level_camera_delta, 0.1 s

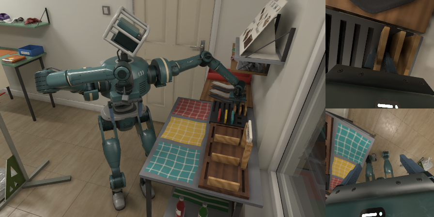R -147 528 790, 0 100 0, -91 0 -41, 110. L 550 826 1394, 11 94 32, 96 -1 -28, 25. Base. Camera 1629, 1 52 85, 100 -2 0

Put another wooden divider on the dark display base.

L500500500500500500475 B500500500
